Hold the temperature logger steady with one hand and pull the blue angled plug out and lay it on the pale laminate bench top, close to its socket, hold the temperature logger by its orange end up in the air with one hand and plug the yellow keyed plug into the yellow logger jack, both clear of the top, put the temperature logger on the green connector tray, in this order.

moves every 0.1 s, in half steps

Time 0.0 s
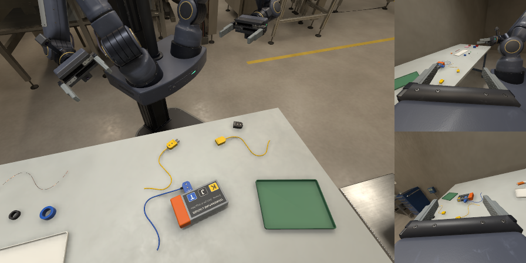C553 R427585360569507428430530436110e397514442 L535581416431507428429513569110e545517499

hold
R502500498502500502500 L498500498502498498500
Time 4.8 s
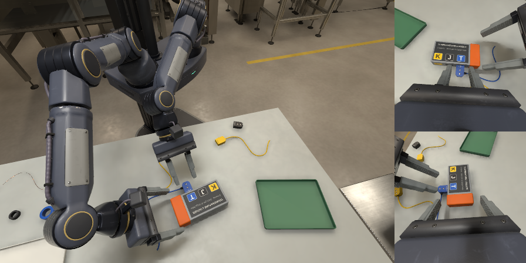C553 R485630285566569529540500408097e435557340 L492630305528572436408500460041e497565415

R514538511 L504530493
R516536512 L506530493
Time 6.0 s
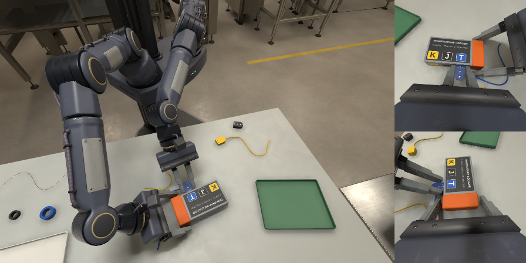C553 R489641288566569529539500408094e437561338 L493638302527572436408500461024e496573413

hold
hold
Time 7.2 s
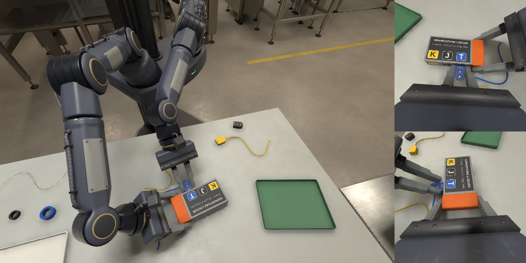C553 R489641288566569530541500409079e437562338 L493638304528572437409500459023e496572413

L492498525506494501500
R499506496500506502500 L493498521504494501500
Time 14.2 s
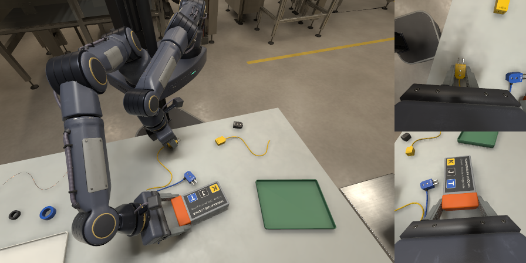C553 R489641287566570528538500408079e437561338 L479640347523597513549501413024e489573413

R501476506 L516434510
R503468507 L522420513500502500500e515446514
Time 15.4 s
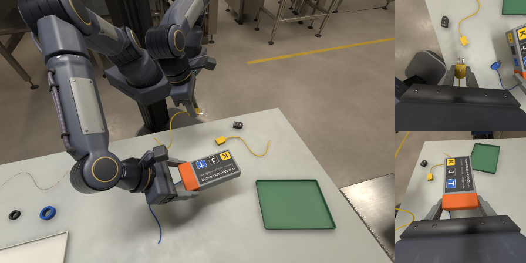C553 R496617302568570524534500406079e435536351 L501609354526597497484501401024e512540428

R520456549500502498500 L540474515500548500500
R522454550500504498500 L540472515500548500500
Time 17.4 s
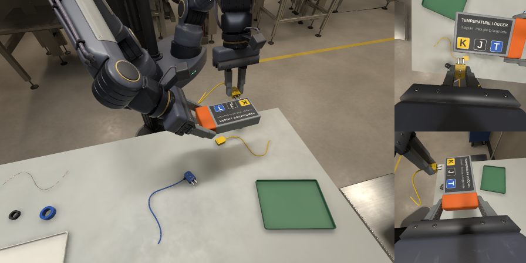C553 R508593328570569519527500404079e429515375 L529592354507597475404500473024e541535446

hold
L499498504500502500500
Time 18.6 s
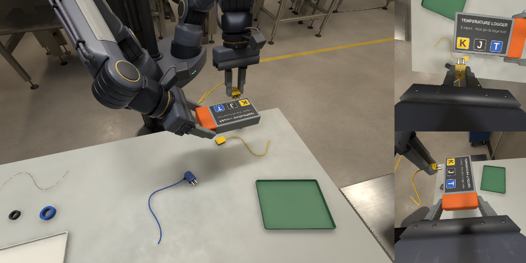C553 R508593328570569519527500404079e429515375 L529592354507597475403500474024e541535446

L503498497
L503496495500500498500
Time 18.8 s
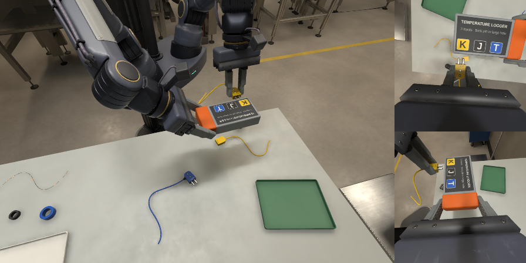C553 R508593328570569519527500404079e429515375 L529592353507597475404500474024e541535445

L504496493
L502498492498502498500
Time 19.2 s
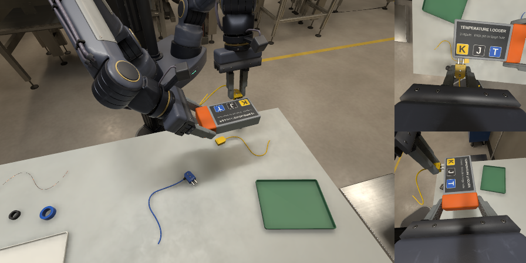C553 R508593328570569519527500404079e429515375 L530591351508597475403502475024e540536443

R501496504500498500500 L501498494
R503498507502496500500 L501498496
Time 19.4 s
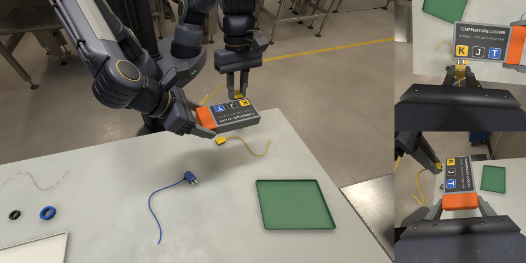C553 R508593328570569519527500404079e429515375 L530591350508597475403502474024e539537442

R502498509502492498500 L501498496
R502498511502492498500 L501498494
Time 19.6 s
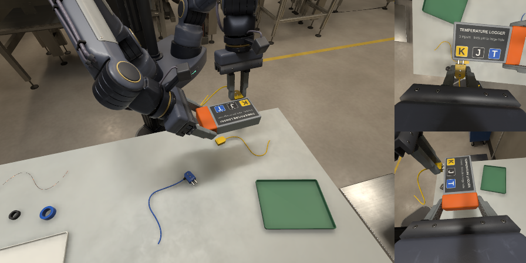C553 R508593328569569520528501404079e429515375 L530591350508597476403502474024e539537442

R501498513502490500500 L502498490
R503498515504488501500 L503498488
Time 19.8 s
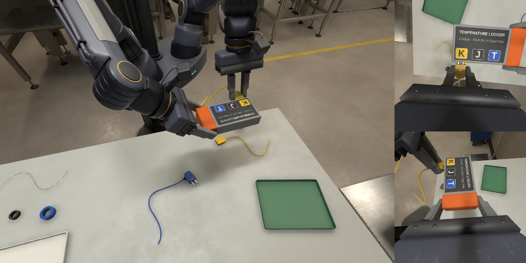C553 R508593328569570521528501404079e430515374 L530592349508597476403502474024e539538441

R503498515504488499500 L502498490
R504498519504486499500 L500496490
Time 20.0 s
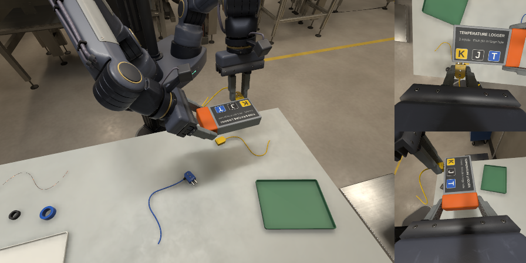C553 R508593328569569521528502404079e430515374 L531592349508597476403502474024e538538440

R503498521504482499500 L500498490
R503500523504480499500 L501498488
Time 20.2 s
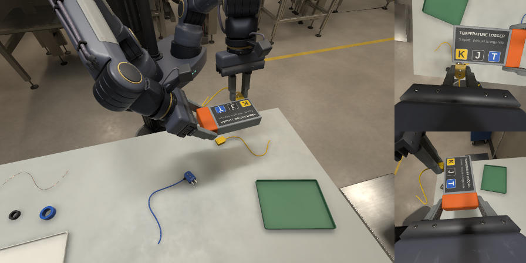C553 R508593327569569521528502404079e430516374 L531592348508597477403502474024e538539440

R505500526504478499500 L501498486
R504498530506478499500 L501498486
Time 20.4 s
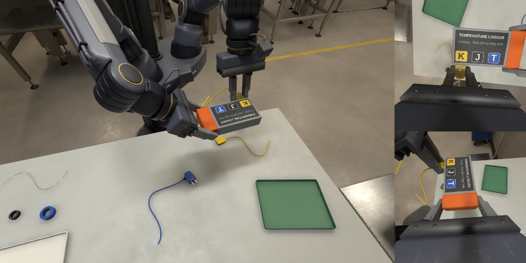C553 R508593328568569522529502404079e430516373 L531592348508597477403502474024e538539439

L501496488
R504498528504478499500 L501496488
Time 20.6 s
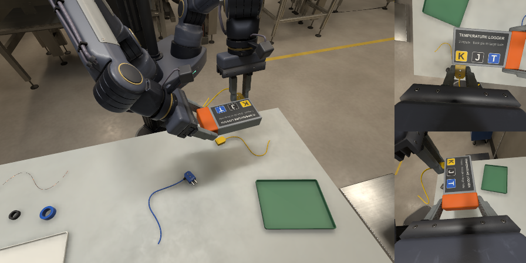C553 R508593328568569522528503404079e430516373 L531591347508597478403502474024e537540438

hold
R504500530
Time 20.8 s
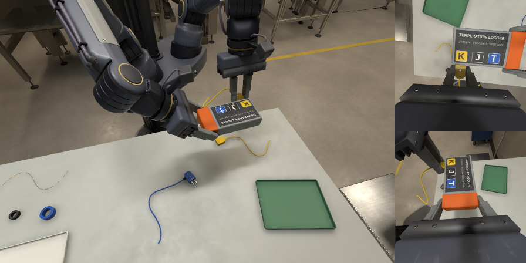C553 R508593327568569522529503404079e431516373 L531592347508597478403502474024e537540438

L498498491
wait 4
R504498528504480499500 L497498493
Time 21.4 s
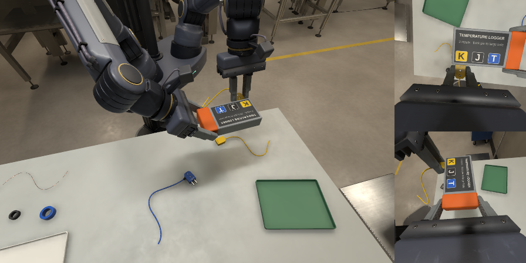C553 R508593327568569522529503404079e430516373 L531592347508597478403502474024e537540438

R505498526502484498500 L497498495
R503498521500488498500 L497496497
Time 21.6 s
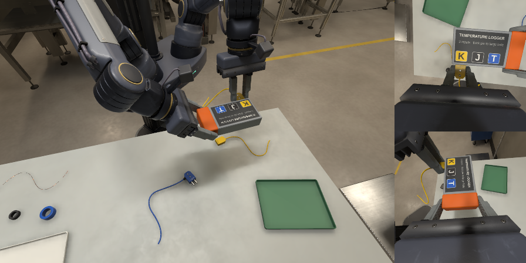C553 R508593328568570522529502404079e430516374 L531592347508597477403502474024e537539439

R504498517498492498500 L496496499
R503498513498494498500 L494496501
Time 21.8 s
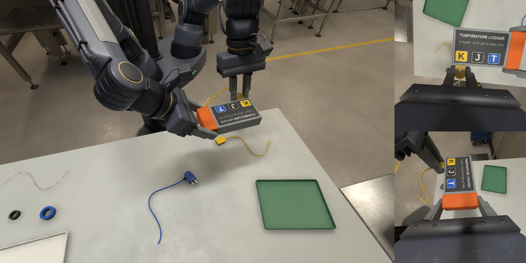C553 R508593328569569521528501404079e430515374 L531592348509597476403502474024e538539439

R504498509498498498500 L493496503
R503498505497502497500 L493496505
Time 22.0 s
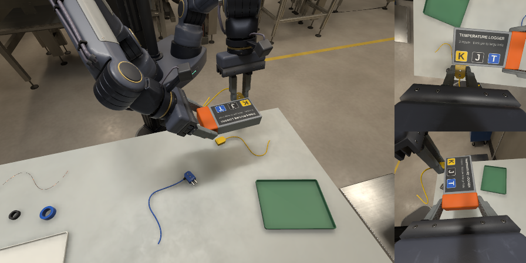C553 R508593328569569521528500404079e430515374 L531592348509597476403502474024e538539440

R503498503496504499500
R502498500498506500500 L493496505
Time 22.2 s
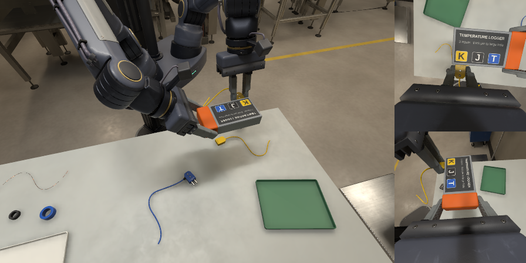C553 R508593328569569520528499404079e429515375 L531592348509596475403502474024e538538440

R500498502
R498498502 L493496503
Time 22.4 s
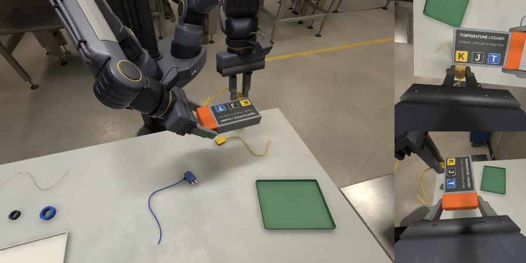C553 R508593328570569520528499404079e429515375 L531592348509596475403502474024e538538440

R497498503500504500500 L495496503
R497498503500502500500
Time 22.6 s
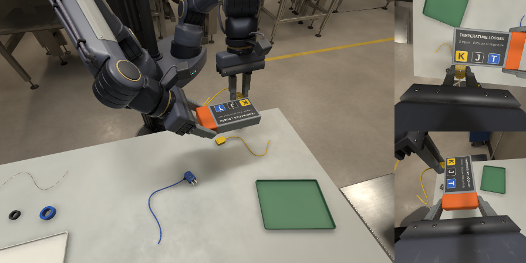C553 R508593329570569519527500404079e429515375 L531592348508596475403502475024e538538440

hold
R500498502 L500498502
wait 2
R502498502 L500496502500498500521
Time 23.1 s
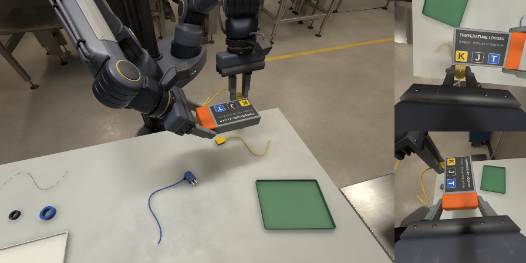C553 R508593328570569519527500404079e429515375 L531592348508597475403502475024e538539440

R504498501 L502496500
R504498499 L502498500
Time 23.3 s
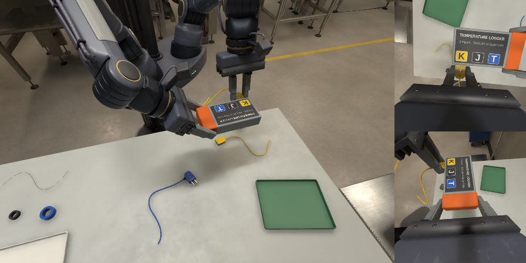C553 R508593328570569519527500404079e429515375 L531591348508597475403502474028e538539440

R504498499 L504500499
R504496499 L506500499
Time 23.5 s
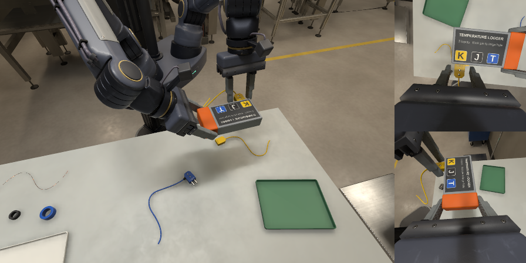C553 R509593328569570519527499404079e430515375 L531592347508597475403502474045e538539439

R507498497 L506498499
R507498497 L504488501
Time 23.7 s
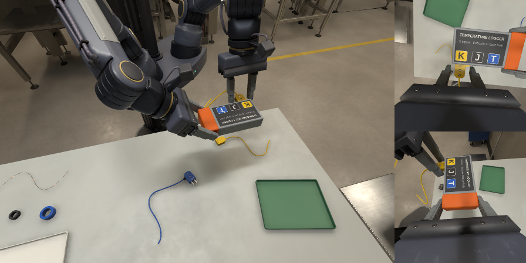C553 R509593327569570519527499404079e430515374 L532592347508597475403502474045e538539439

R507498497 L503478505
R512498494500502498500 L505462515
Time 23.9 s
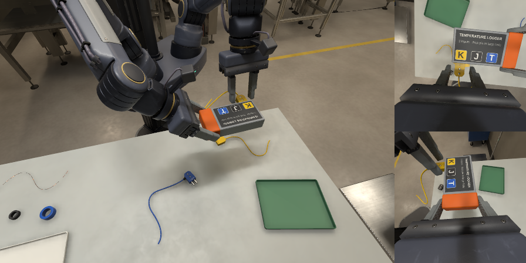C553 R510594327569570519527500404079e431516374 L532590347508597475403502474045e538539439

R519498488500504498500 L510454529500500500506
R532500476500506498500 L516456549
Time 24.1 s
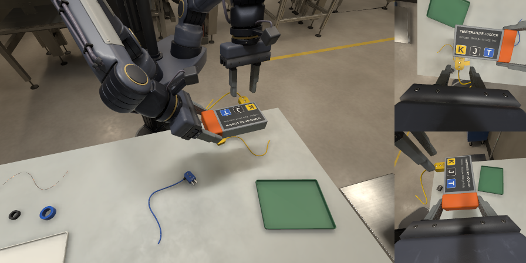C553 R512594325570569518525500403079e432516372 L533585349508597475403502474045e538537441

R547504463500510498500 L520462566500500500513
R562508450498514500500 L524476585
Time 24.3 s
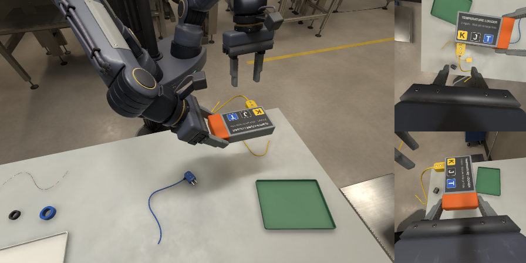C553 R517595321570569516522500402079e435518370 L535581356508597475403502474058e541533448

R572510442498516500500 L524490595500500502506e533458591
R578510437500518498500 L526498604
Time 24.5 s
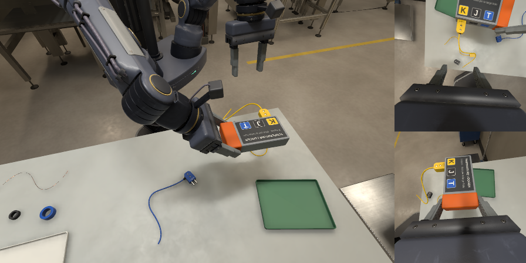C553 R524596315571570511517499401079e440522366 L538580365508596475403501474064e545528458

R578510437500518498500 L524498604502500500504
R575510441498516498500 L520498593
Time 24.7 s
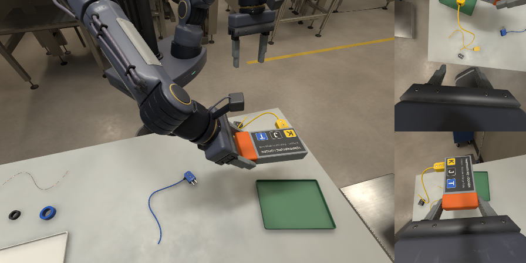C553 R532598308571570507510500401079e447526362 L541580376508596475403501474068e547524468

R572516444498516498500 L517498578
R562530450498514498500 L512500556
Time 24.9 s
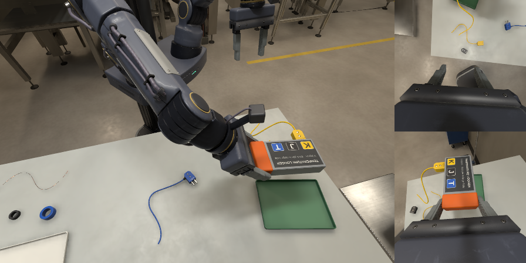C553 R540600302571570503505500400079e453531359 L543580384508597475403502474068e548522476

R554544461498510498500 L507498534
R539556472 L502498517
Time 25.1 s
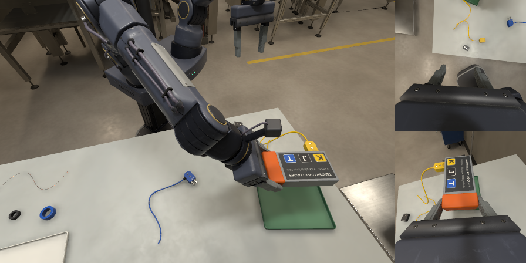C553 R546604297572570500501499400079e459536356 L543580388508597475403501474068e548521480

R531568480 L501498506500500500503
R526572485 L500500502
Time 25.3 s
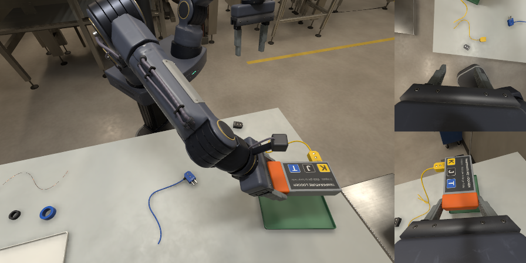C553 R550612295572570500500499400079e462542353 L544580388508597475403501474068e548520481

R525574487
R523566491
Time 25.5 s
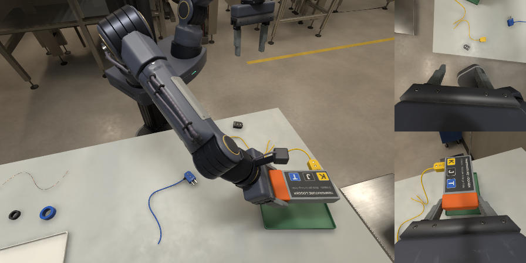C553 R553620294572570500501499400079e466549351 L544580388508597475403501474071e548520481

R516552493
R511536496
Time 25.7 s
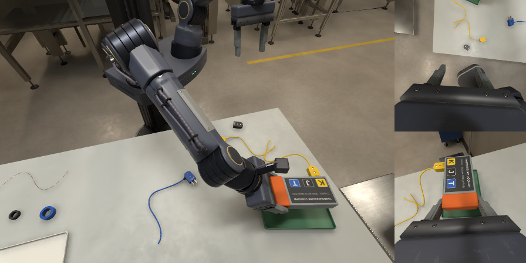C553 R554626292572570500500499400079e468553349 L544580388508597475403501474071e548520481

R507520497
R504506501
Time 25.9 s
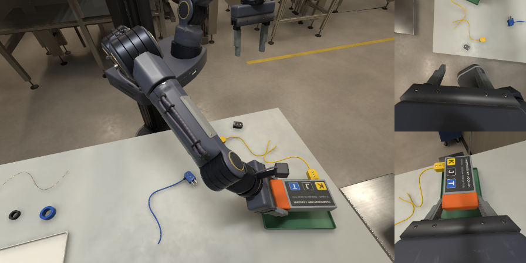C553 R555629292572570500500499400079e469556349 L544580388508597475403501474071e548520481

L499498504
hold
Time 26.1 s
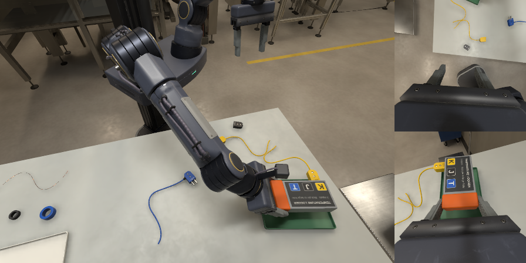C553 R556630292572570500500499400079e469556348 L544580388508597475403501474071e548520481

hold
R500502500
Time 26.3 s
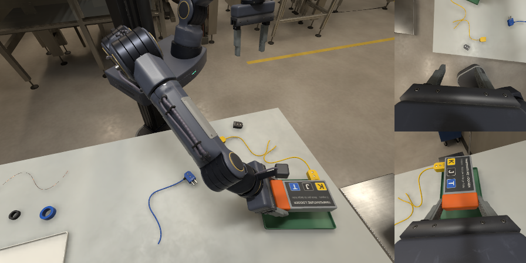C553 R556630292572570500500499400079e469556349 L544580388508597475403501474071e548520481

R500510500
R500522498500502498500
